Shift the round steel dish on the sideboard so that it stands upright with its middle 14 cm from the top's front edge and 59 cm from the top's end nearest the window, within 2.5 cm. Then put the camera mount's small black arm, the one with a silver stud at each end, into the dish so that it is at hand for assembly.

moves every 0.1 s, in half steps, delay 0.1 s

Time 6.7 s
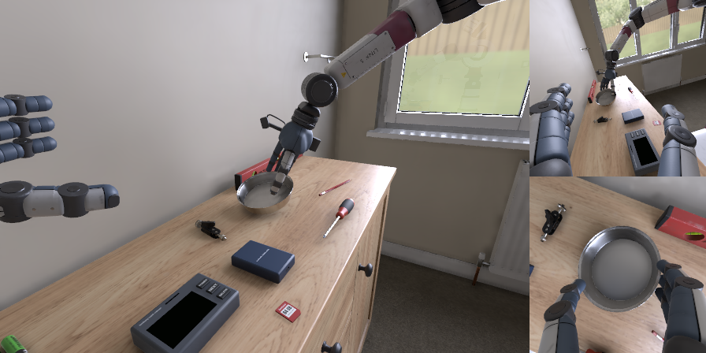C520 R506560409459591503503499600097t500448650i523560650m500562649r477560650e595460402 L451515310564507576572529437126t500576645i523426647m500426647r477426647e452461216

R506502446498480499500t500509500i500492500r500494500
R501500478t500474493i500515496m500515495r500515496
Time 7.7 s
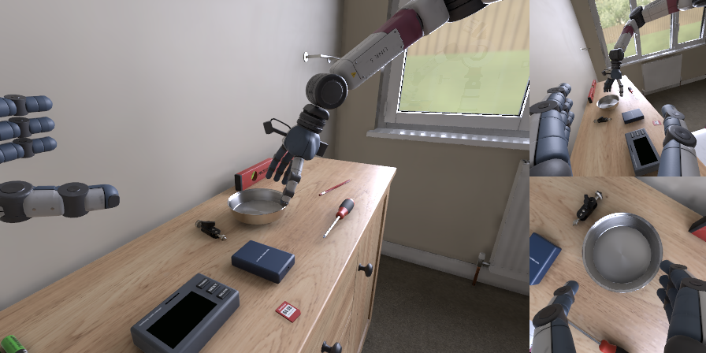C520 R507560399459591497492500600120t500431645i523568646m500568647r477567647e596460402 L451515310564507576572529437126t500576645i523426647m500426647r477426647e452461216

R493500502t500491499i500509499m500508499r500509499
R485500504t500484494i500517493m500517493r500517493
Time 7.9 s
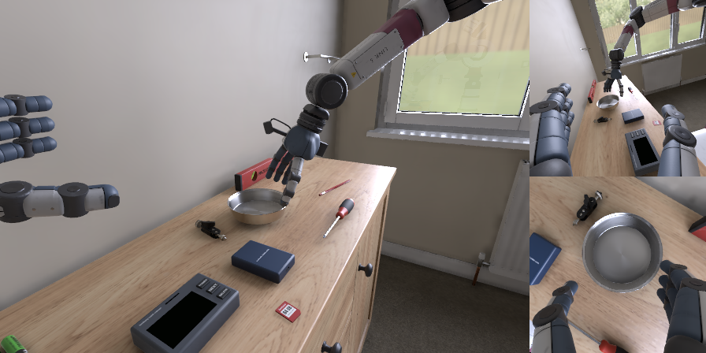C520 R507560400459591497492500600123t500429645i523570646m500570647r477569646e595460402 L451515310564507576572529437126t500576645i523426647m500426647r477426647e452461216

R475500503500502500500t500478488i500524487m500524487r500524487
R468502503t500477484i500522486m500522486r500523486
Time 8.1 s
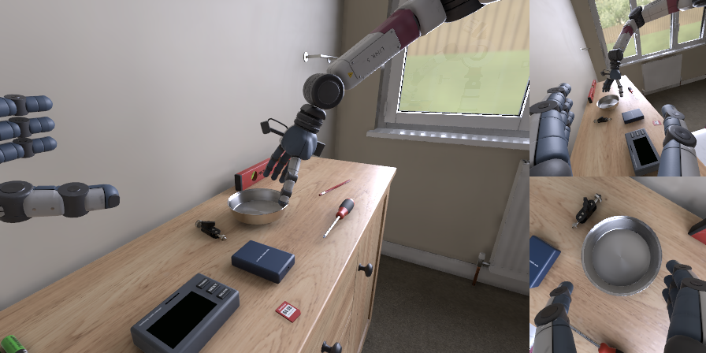C520 R504560400459591497492500600126t500418641i523582641m500582642r477582641e593460402 L451515310564507576572529437126t500576645i523426647m500426647r477426647e452461216

R466502505500502500500i500516490r500516490
R469502504t500489492
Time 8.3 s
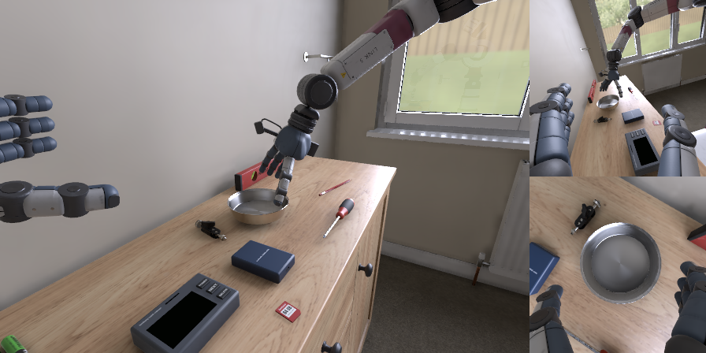C520 R501560400459591497493500600126t500406633i523595633m500594634r477595633e589461402 L451515310564507576572529437126t500576645i523426647m500426647r477426647e452461216

R475500503t500495496
R483500502
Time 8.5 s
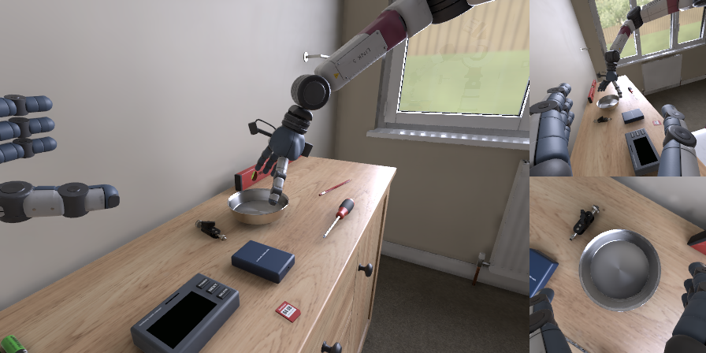C520 R498560401459591497493500600126t500402629i523597632m500596633r477597632e586461401 L451515310564507576572529437126t500576645i523426647m500426647r477426647e452461216

R492500501
hold
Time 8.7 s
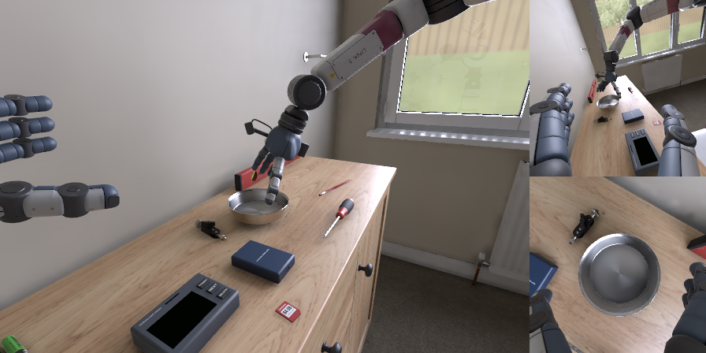C520 R497560401459591497493500600126t500401629i523598632m500596633r477597632e586461401 L451515310564507576572529437126t500576645i523426647m500426647r477426647e452461216

hold
hold
R494514501499502502500t500502502i500499501m500499501r500499501
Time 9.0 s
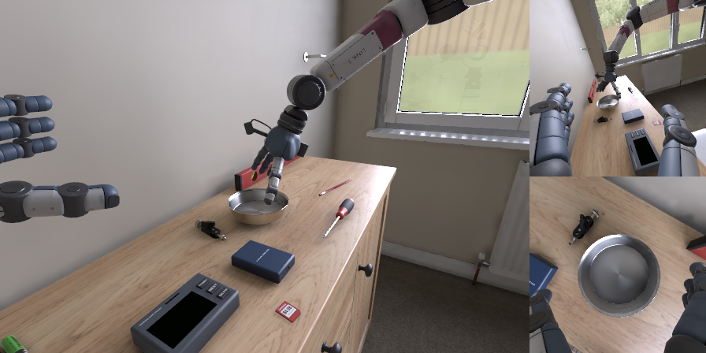C520 R497560401459591497493500600126t500401629i523598632m500596633r477597632e585461401 L451515310564507576572529437126t500576645i523426647m500426647r477426647e452461216

R487530500t500506504i500497502m500497502r500497502
R486544499t500502502i500499501m500498501r500499501
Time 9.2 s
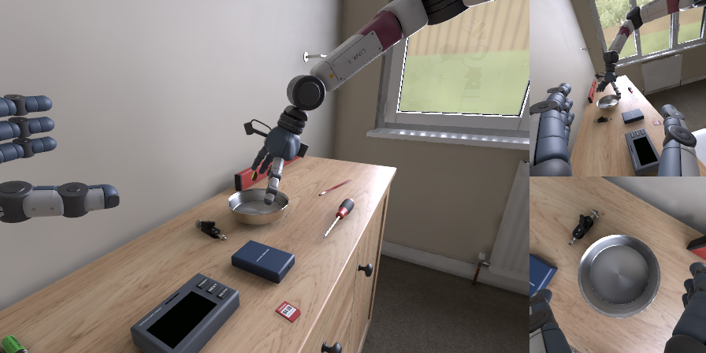C520 R496562401459591497494500600126t500402629i523597632m500596633r477597632e584463401 L451515309564507576572530437126t500576645i523426647m500426647r477426647e452461216

R487544500t500506504i500496502m500496502r500496502
R493536500t500506505i500493504m500494504r500493504
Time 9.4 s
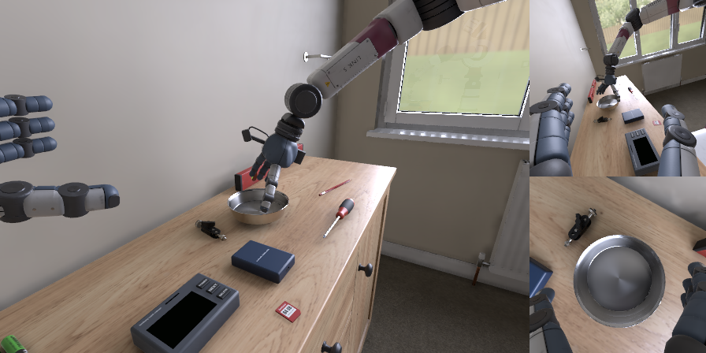C520 R494567401459591497494500600126t500404631i523596633m500594634r477596633e581466400 L451515310564507576572529437126t500576645i523426647m500426647r477426647e452461216

R497524500t500511508i500489507m500488508r500489507
R498512499t500510508i500489508m500489508r500489508
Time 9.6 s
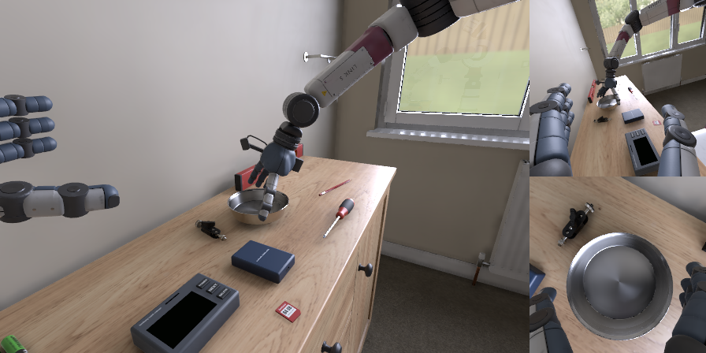C520 R494571401459591497494500600126t500408634i523592635m500591636r477591635e579468399 L451515310564507576572529437126t500576645i523426647m500426647r477426647e452461216

Rt500510507i500487508m500488508r500488508
Rt500510507i500488508r500488508
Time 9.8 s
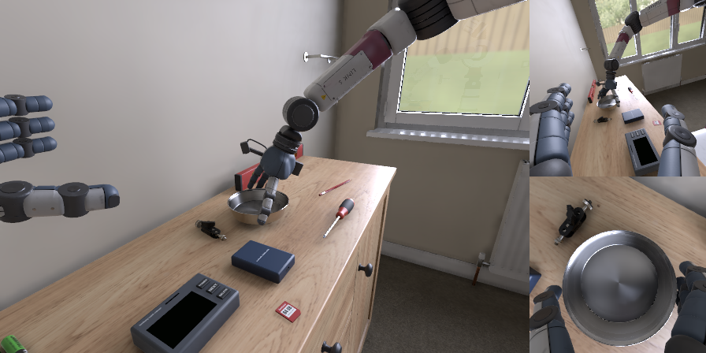C520 R493572401459591497494500600126t500413638i523586640m500584641r477585640e579468399 L451515310564507576572529437126t500576645i523426647m500426647r477426647e452461216

R500500500t500512506i500487506m500501499r500487506
Rt500507503i500499500m500494502r500497501
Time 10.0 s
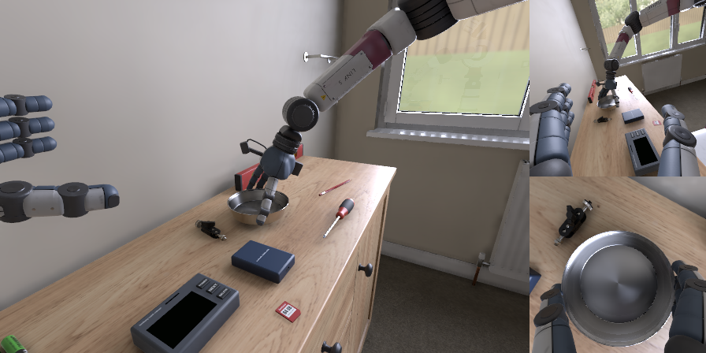C520 R493571401458591497494500600126t500415640i523580644m500582642r477581643e579468399 L451515309564507576572530437126t500576645i523426647m500426647r477426647e452461216

Rt500519507i500494501m500488504r500492502
Rt500530510i500488504m500481507r500487504
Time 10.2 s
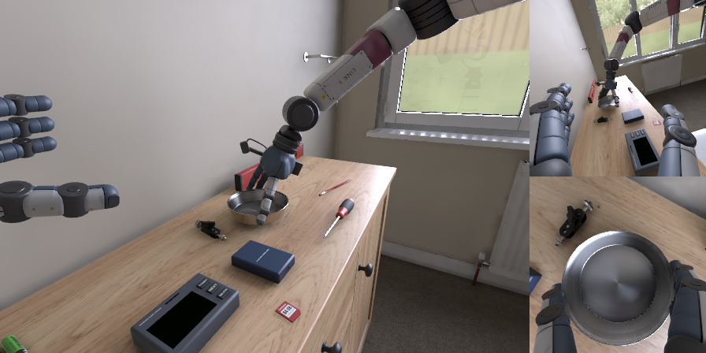C520 R493571401459591497494500600126t500417640i523579643m500581642r477579643e579468399 L451515310564507576572529437126t500576645i523426647m500426647r477426647e452461216

Rt500532510i500485505m500481507r500485505
R502500501
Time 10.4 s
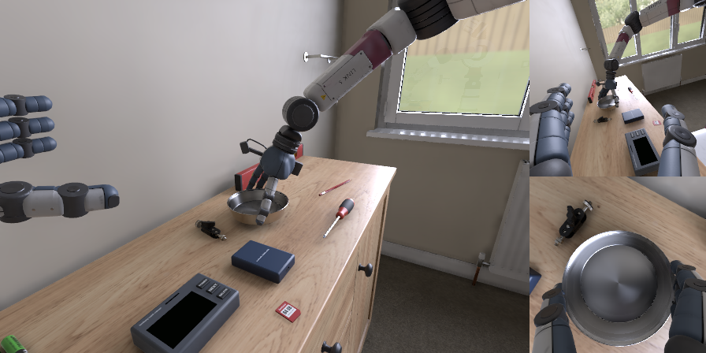C520 R493571401459591497494500600126t500419641i523579643m500581642r477577644e579468399 L451515310564507576572529437126t500576645i523426647m500426647r477426647e452461216

R500492500i500485505m500480507
R500480500r500488505
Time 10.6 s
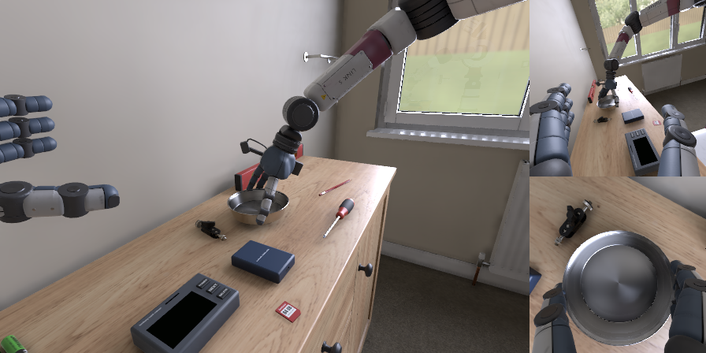C520 R494571401459591497494500600126t500419641i523579643m500581642r477577644e580468399 L451515310564507576572529437126t500576645i523426647m500426647r477426647e452461216

R500460500500500500500
R505446494
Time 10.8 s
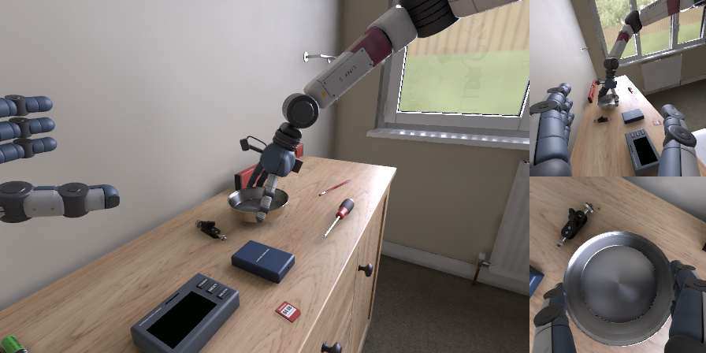C520 R494567401459591497494500600126t500419642i523579643m500581642r477578643e581466400 L451515310564507576572529437126t500576645i523426647m500426647r477426647e452461216

R512450484
R519468475
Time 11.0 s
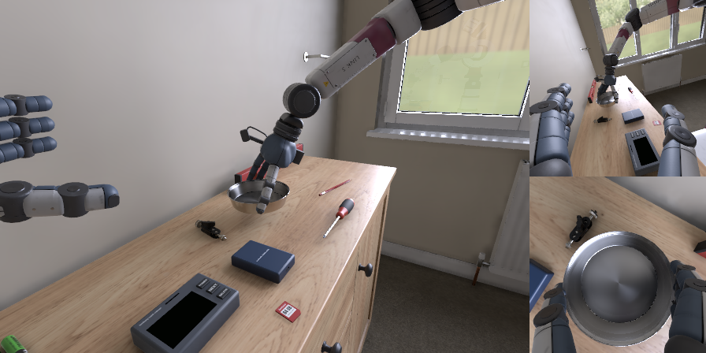C520 R495562399459591497494500600126t500419642i523579643m500581642r477578643e583462401 L451515310564507576572529437126t500576645i523426647m500426647r477426647e452461216

R515486481
hold
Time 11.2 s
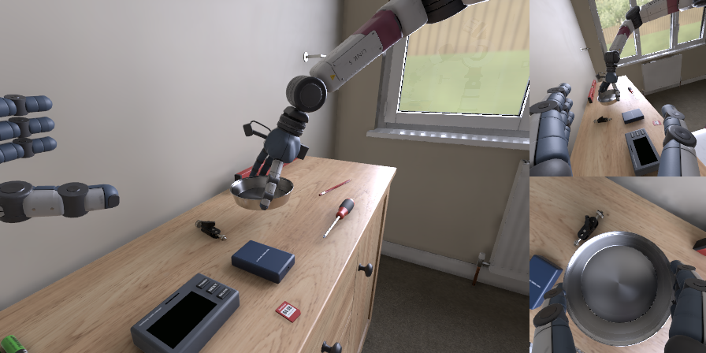C520 R497560397459591497494500600126t500419641i523579643m500581642r477578643e585460401 L451515310564507576572529437126t500576645i523426647m500426647r477426647e452461216

hold
R500498500
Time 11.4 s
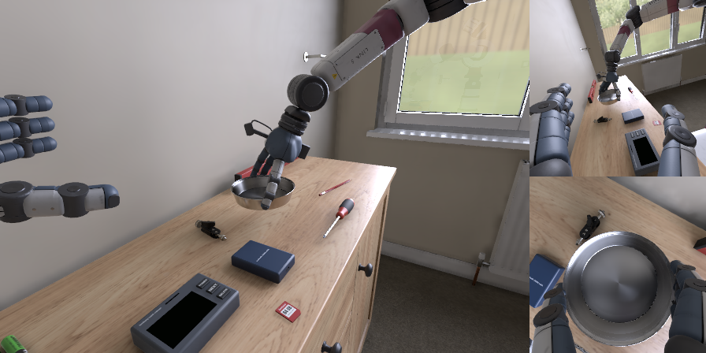C520 R497560397459591497494500600126t500419641i523579643m500581642r477578643e585460401 L451515310564507576572529437126t500576645i523426647m500426647r477426647e452461216

R502498497
R512498484500496500500
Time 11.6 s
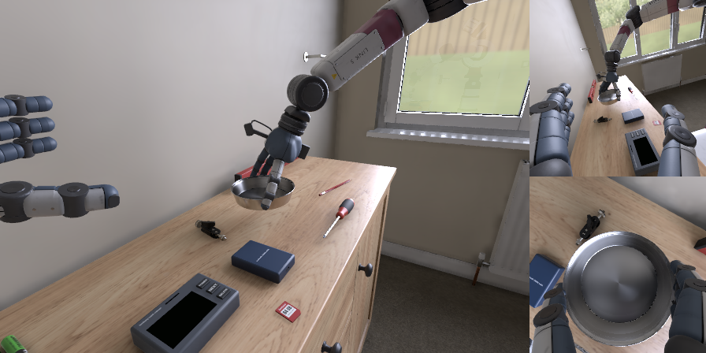C520 R497560397459591497494500600126t500419641i523579643m500581642r477578643e585460401 L451515310564507576572529437126t500576645i523426647m500426647r477426647e452461216

R524498468500492500500t500529509i500484506m500479508
R540498450500486500500
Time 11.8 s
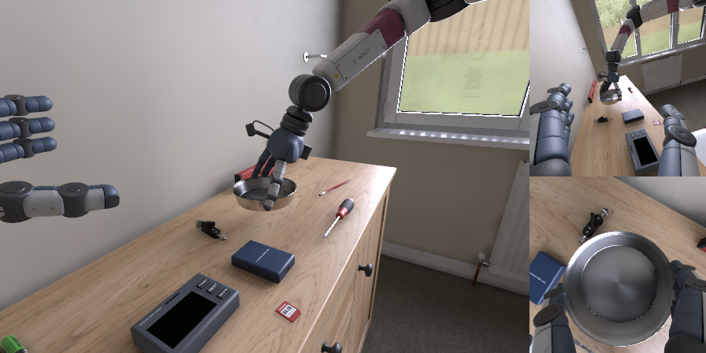C520 R499560394459591496491500600126t500419641i523579643m500581642r477578643e587460401 L451515310564507576572529437126t500576645i523426647m500426647r477426647e452461216

R549500439500482500500
R546514439501482498500
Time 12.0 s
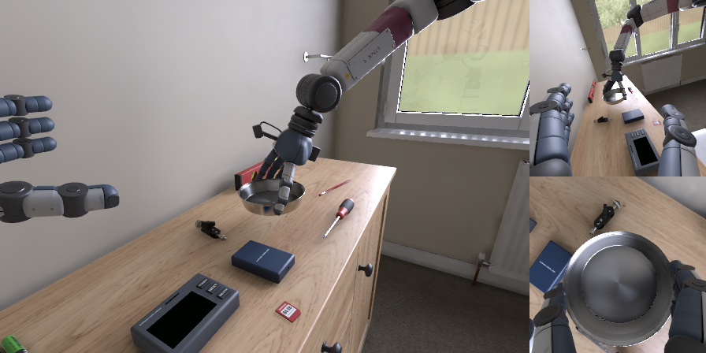C520 R504560387459591494485500599126t500419641i523579644m500581642r477578644e591459402 L451515310564507576572529437126t500576645i523426647m500426647r477426647e452461216

R539532449501484498500
R525542467498490499500
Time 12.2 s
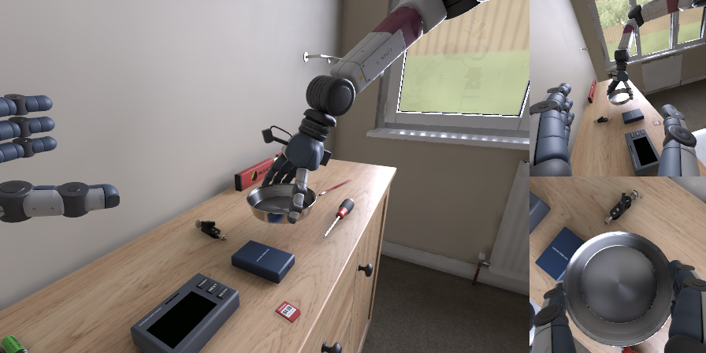C520 R509564382460591492479499598126t500419641i523579644m500581642r477578644e592460402 L451515310564507576572529437126t500576645i523426647m500426647r477426647e452461216

R512544484
R504534495
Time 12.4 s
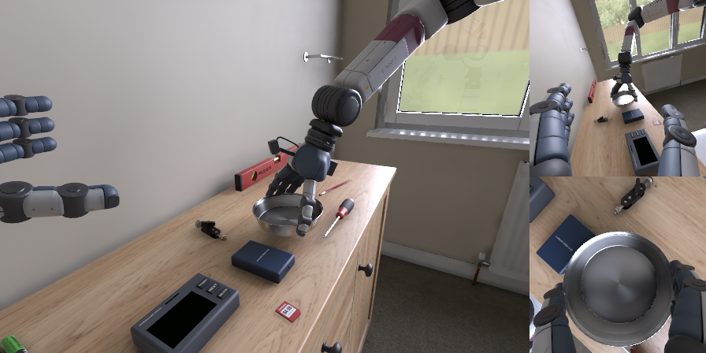C520 R510570380460591491477500597126t500419641i523578644m500581642r477578644e591463402 L451515310564507576572529437126t500576645i523426647m500426647r477426647e452461216

R501522498t500521507i500488504m500483506r500491504
R500510500t500507503i500496502m500495503r500497502
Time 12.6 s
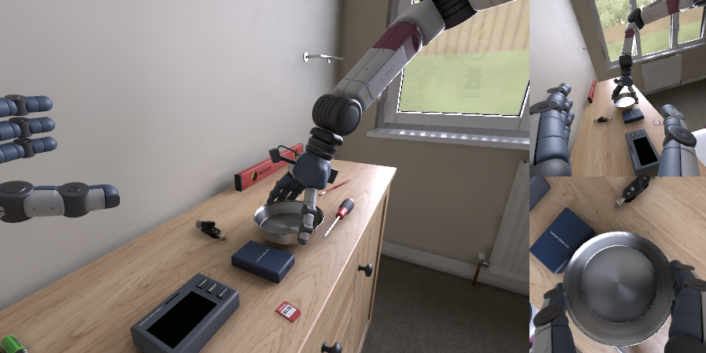C520 R510571380460591490477500597126t500419641i523579644m500581642r477578644e590464402 L451515310564507576572529437126t500576645i523426647m500426647r477426647e452461216

R500506500t500499500i500501500m500501500r500501500
Rt500499499i500502498m500503498r500502498
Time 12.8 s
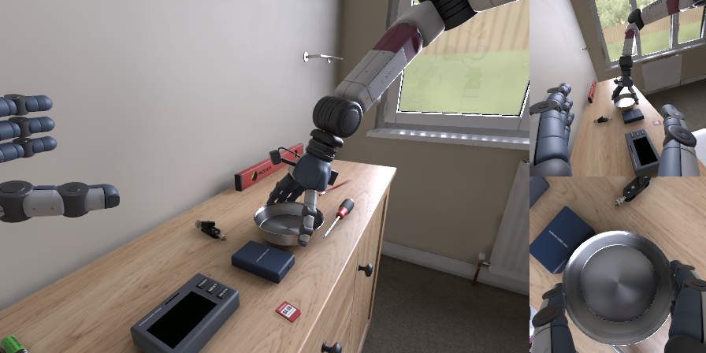C520 R510571380460591491477500597126t500417640i523579643m500583642r477580643e590464402 L452515309564507576572530437126t500576645i523426647m500426647r477426647e452461216

Rt500498499i500503498m500503498r500503498
Rt500498498i500504497m500504497r500504497
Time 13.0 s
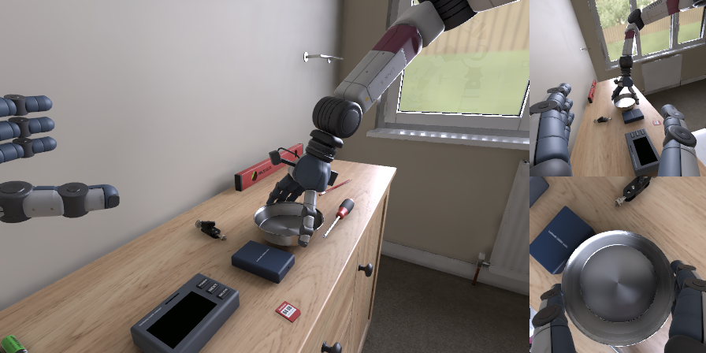C520 R510572380460591491477500597126t500415639i523581642m500584640r477581642e589464402 L451515310564507576572529437126t500576645i523426647m500426647r477426647e452461216

Rt500492495i500509494m500507495r500509494
Rt500492494m500505496
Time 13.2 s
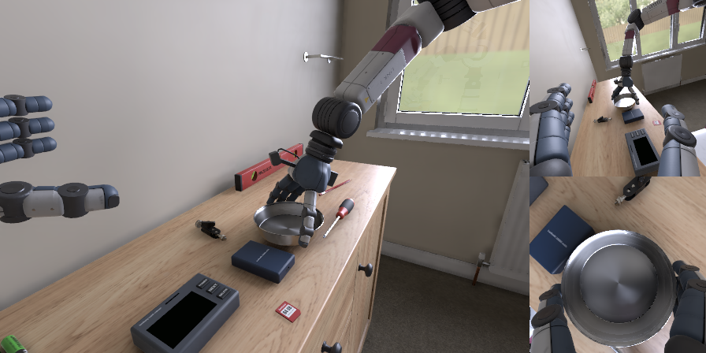C520 R510572380460591490477500597126t500412637i523586639m500588638r477586639e589464402 L451515310564507576572529437126t500576645i523426647m500426647r477426647e452461216

Rt500495496i500505497m500502498r500505497
Rt500496497i500504497m500502498r500504497
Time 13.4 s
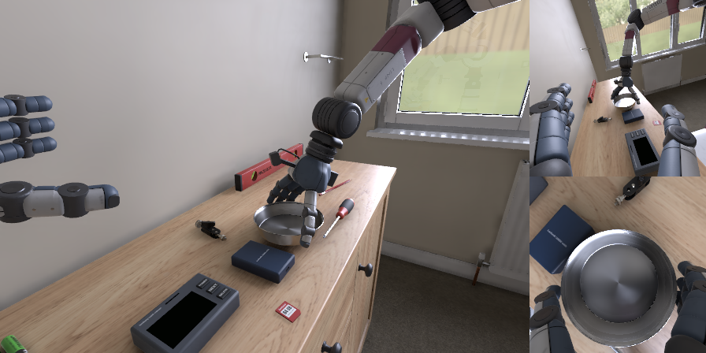C520 R510572380460591490477500597126t500409635i523589637m500589637r477588637e589464402 L451515310564507576572529437126t500576645i523426647m500426647r477426647e452461216

Rt500498499r500502499
R500498500i500502499r500502499
R500490500e507502500
